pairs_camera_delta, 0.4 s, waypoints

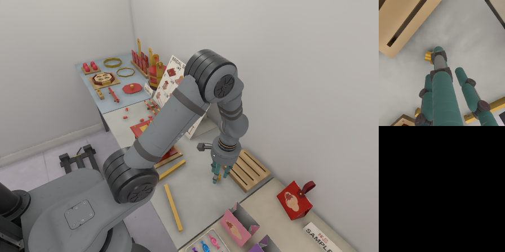R 120 206 804, -6 71 70, 51 62 -59, 46. Base. Camera 1505, 5 -72 -70

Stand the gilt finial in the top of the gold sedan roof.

position x=-2 y=+24 z=+26 rotation rx=-0.1 ry=+0.4 rz=-0.2 | base forward=+0 left=+0 turn_left=+0.0
